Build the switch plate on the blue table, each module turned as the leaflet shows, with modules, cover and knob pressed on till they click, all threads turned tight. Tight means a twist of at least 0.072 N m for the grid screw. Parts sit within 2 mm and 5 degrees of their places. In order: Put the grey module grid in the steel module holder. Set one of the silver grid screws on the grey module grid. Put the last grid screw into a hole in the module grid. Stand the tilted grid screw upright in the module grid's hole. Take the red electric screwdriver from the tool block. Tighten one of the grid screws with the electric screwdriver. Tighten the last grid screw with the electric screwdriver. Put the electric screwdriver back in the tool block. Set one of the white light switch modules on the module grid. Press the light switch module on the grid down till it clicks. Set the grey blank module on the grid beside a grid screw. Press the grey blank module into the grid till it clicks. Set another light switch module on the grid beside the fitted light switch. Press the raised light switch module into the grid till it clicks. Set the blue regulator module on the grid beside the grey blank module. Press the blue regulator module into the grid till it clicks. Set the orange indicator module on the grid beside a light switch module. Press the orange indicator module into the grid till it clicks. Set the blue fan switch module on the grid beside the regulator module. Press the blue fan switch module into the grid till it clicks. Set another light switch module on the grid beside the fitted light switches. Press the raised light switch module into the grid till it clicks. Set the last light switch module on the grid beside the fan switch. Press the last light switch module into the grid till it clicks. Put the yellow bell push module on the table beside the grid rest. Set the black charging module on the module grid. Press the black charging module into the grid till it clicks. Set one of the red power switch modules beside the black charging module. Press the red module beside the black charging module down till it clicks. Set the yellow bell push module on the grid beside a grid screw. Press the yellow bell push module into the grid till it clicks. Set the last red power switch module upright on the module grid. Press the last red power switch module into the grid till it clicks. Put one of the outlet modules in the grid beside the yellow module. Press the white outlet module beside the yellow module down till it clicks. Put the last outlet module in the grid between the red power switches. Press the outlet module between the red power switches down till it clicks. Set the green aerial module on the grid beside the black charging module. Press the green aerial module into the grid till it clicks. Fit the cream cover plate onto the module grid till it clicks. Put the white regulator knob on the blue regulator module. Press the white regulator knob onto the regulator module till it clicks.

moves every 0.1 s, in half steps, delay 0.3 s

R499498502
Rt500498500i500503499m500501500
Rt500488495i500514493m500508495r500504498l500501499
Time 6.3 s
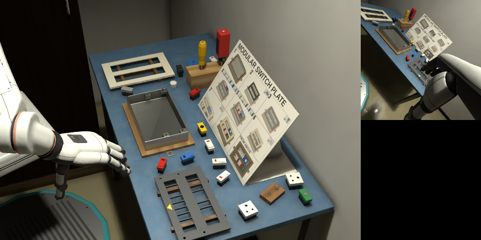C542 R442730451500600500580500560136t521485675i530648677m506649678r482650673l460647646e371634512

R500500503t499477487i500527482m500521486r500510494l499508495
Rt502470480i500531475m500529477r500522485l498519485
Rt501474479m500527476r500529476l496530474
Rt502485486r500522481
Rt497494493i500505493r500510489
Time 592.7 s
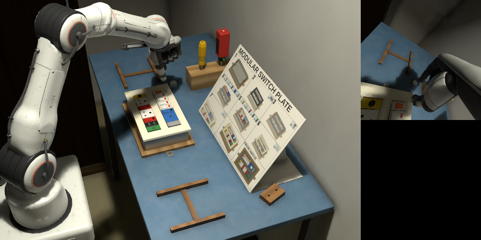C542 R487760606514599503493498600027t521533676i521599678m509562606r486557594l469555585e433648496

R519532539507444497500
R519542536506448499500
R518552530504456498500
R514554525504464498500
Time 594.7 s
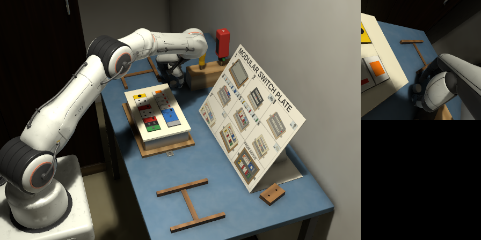C542 R494785622513598515430498571026t521533677i521599678m509562606r486557594l469556585e453682516

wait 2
R497500498498500499500t500505500i500495500
hold
R498500499500500497500i500495500
Rt501505500i500495500
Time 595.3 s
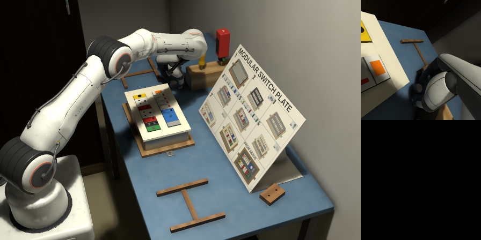C542 R494785622514598515430499572026t521533677i522598678m509562606r486557594l469556585e453682517

R498500499500500500500t500504500i500495500
R500500497t500504500i500494500
Rt500504500i500494500
Rt500504500i500493500
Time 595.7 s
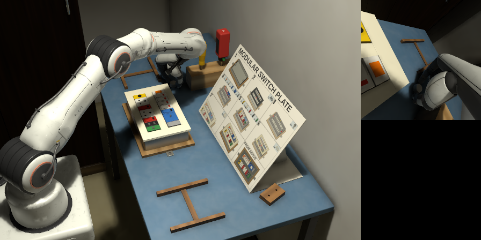C542 R494785622515598515430500571017t521540677i522593678m509562605r486557594l469556585e453682517

Rt500504500i501493499
Rt500501500i501496499
Rt500505499i501493498m500500498r500500498l501500499
Rt501509497i502489497m500499495r500500496l501501496
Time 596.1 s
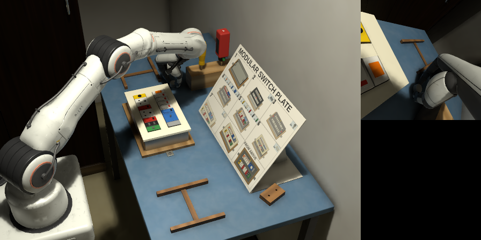C542 R494785622514598515430500571011t521543677i522589679m509562605r486557594l469556585e453682517

Rt501512496i502487496r500500496
Rt501511497m500500495r500500496l501501496
Rt501512497m500500495r500500496l501501496
Rr500500496
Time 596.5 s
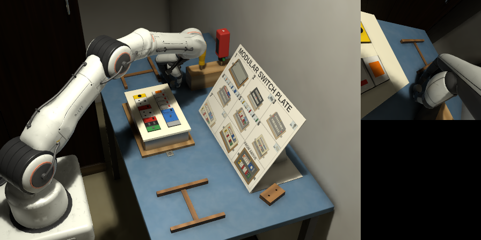C542 R494785622514598515430500572010t521544676i522587678m509561602r486557590l470556582e453682517

R500496497m500500496r500501496l500501497
R500492497m500500496r500501496l500501497
R500488497t501510498i501490498m500500496r499501496l500501497
R500482497t501507499i500493499m500500496r499501496l500501497
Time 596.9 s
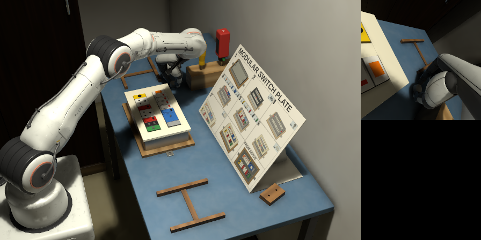C542 R494785622515598514430500572010t521543676i522586678m509562597r486557586l470557577e453682517

R498480496t501506499i500494499m500501497r499502498
R498486496i501494498m500501499l501500500
Rm500501501r500501501
Rl501499501
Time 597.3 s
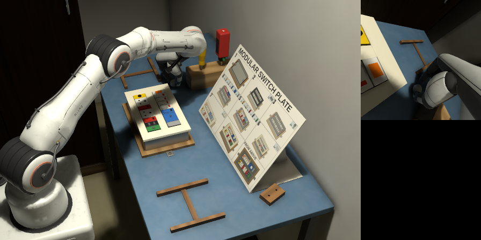C542 R494783622515598514430500572010t521543677i522587679m509562592r486559581l469559574e452681516

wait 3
R498496499
R498494499m500499501r500500501l500500501
hold
hold
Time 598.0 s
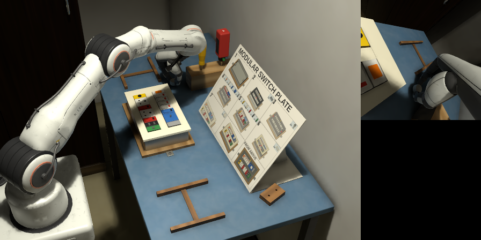C542 R494782622515598514430500572011t521543677i522587678m510563592r486559582l470558575e452680516

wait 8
R498492499
R498486499
R500478497
R498472496
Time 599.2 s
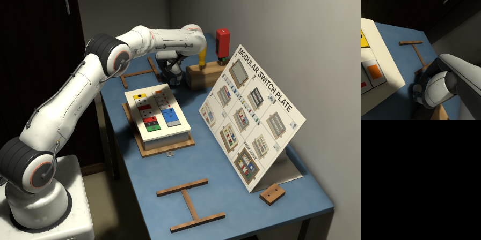C542 R494781622515598514430500572011t521543677i522587679m510562593r486559583l469558576e452680516

R497462490
R497454483t502507499
R497444466
R496444450500500500500
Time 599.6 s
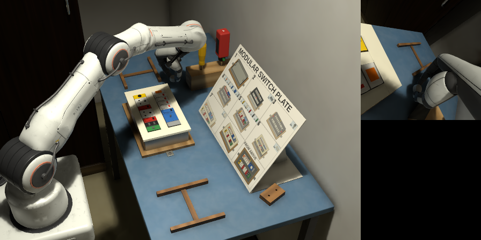C542 R494776622515598514430500571011t521543677i522587679m510562593r486559583l469558576e451677515

R496450438t501507498
R497460429500500500500t501508498i501492498m499501499r500501499l501500499
R496470423t501510498i501491498m500501498r499501498l500501498
R496476423t501510497i501490497m500501497r499501497
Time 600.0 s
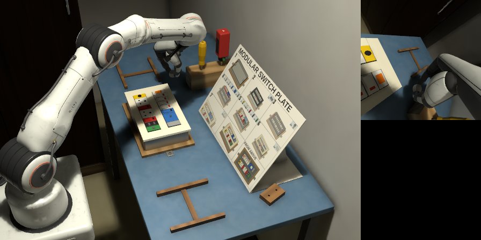C542 R493765612515598515430500572010t522543677i522587679m510562593r486559583l469558576e448665507

R496482420t501511497i502489497r499501497l500501498
R497484416498500499500t501512496i502488496m500501498r500501498
R497486416
R497488419
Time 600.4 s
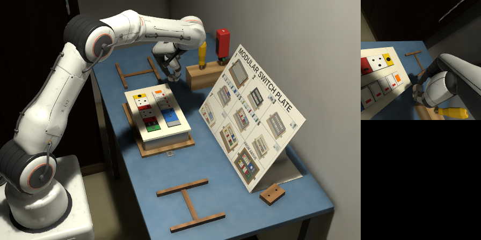C542 R493759596516597516430499572010t523544677i522587679m510563591r485560581l469559574e444654496

R497490419499498502500t501512497r500501499
R497490419
R498492417
R497496419497500500500
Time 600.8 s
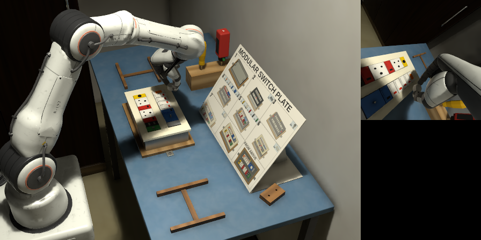C542 R492757579517597517430499572011t523544676i522587678m510564590r486561580l469559573e440645486

R497502426
R496506438
R497514453
R498518469
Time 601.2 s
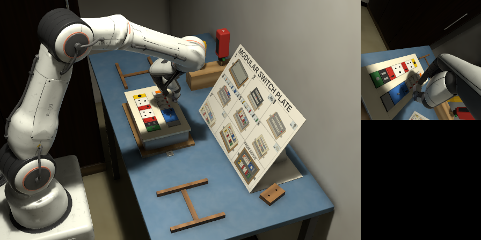C542 R492756562517597518430499572011t523544676i522587678m510564590r486561580l469559573e436640477

R499518482t500510498i501490498m500500499l500500499
R498514489t500507499i501494499
Rt500506499m500499501r500499501l501499501
Ri501494498m500499503r500499502l501499502
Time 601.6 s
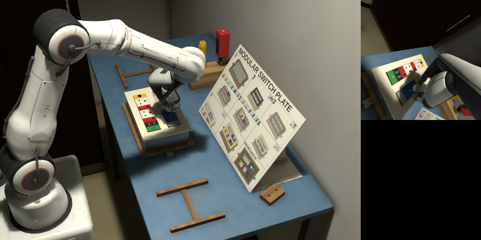C542 R491759555517597517430499571011t522544676i522587678m510564589r486561579l469559572e436640475

R498498499m499499504r500499503l501499503
hold
hold
hold
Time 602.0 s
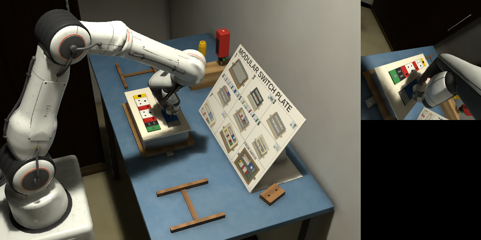C542 R491760554516597517430500571011t522543677i522587679m509563591r486560581l469558574e436640475

R500502497501500498500
R501504496504500498500
R500506497
R500504497
R498504499
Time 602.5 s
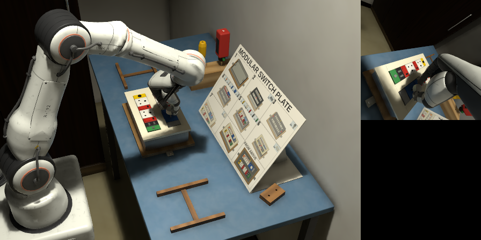C542 R491761554517597518430500571011t522543677i522588678m509563593r486560582l469558575e436640475

hold
hold
R500498497
hold
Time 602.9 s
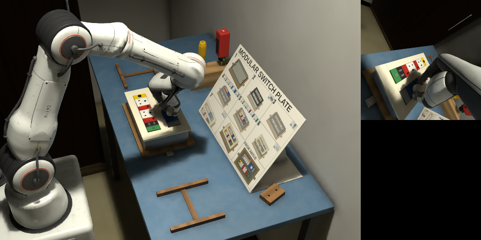C542 R492762554517597518430499571011t522543677i522588678m509563593r486560582l469558575e437640475

hold
R498500499
R498502499
R500504497
R500504497
R500504497
R498502499
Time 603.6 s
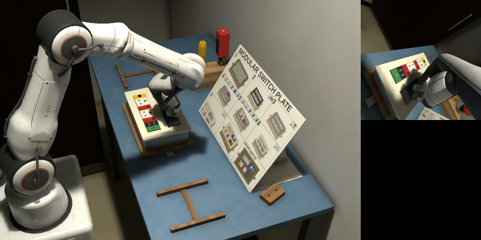C542 R492763554517597518430499571011t522543677i522588678m509563593r486560582l469558575e437640476

hold
hold
R500498497
hold
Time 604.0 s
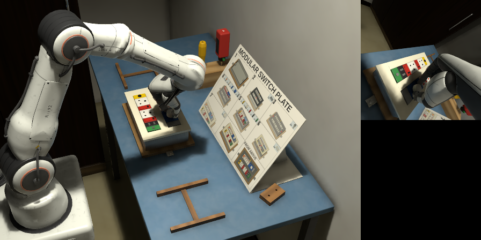C542 R492764554517597518430499571011t522543677i522588678m509563593r486560582l469558575e437641476

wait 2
R498502499
R498504499
R498504496
R498502496
R500502497
hold
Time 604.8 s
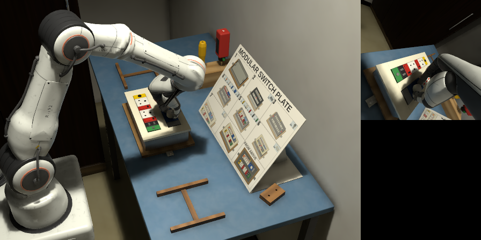C542 R492765554517597518430499571011t522543677i522588678m509563593r486560582l469558575e438641476

R498498499
hold
Rt500505499i500495499m500500501r500500501
Rt500502500i500498500r500500501
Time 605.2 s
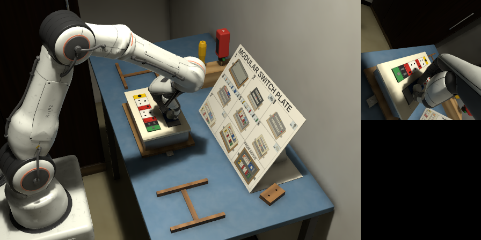C542 R492766554517597518430499571011t522543677i522588678m509563593r486560582l469558575e438641476

Rt500499500i500501500m500500499r500500499
Rt500498500i500501500m500500499r500500499
Rt500498500i500502500
Rt500498500i499503500
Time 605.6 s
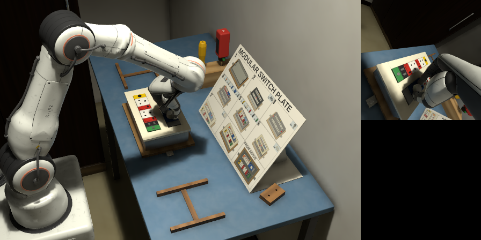C542 R492765554517597518430499571011t522543677i522588679m509563593r486560583l469558575e438641476

Rt500495500i499506500m500500502r500499502l500499501
Rt500491499i500510499m500500503l501498505
Rt500493499i500508499m500496506r500499503l501498506
Rt500496500m500496507r500499503l500500504
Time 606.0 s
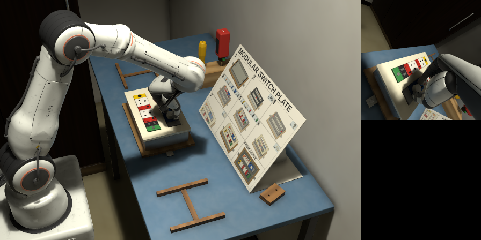C542 R492765554517597518430499571015t522541677i522591679m509563592r486560582l469558575e438641476

Rm500498506l500500504
Rm500502507r500500503
Rt500501500r500500503
R500496497m500501502r500500503l501500502
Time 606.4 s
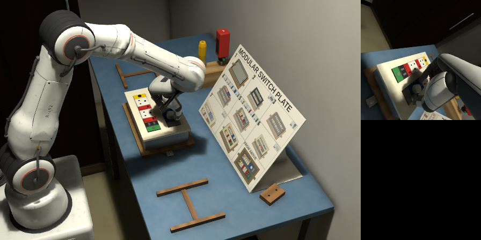C542 R492765554517597518430499571025t522533676i522600678m509559599r486558586l469556581e438641476

R500494497m500501501r500500503
R500484497r500500503l501499501
R500472497
R507468490497500498500r500499502
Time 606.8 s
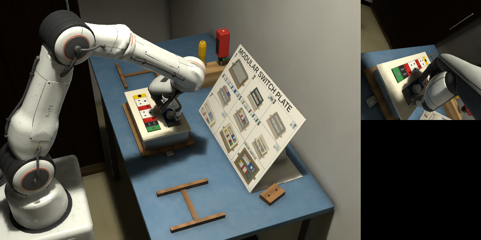C542 R492765554517597518430499571026t522533677i522600678m509561604r486558590l469556584e438641476

R516472482492502497500
R523482475490502497500
R526494472488502499500
R520506480491502499500
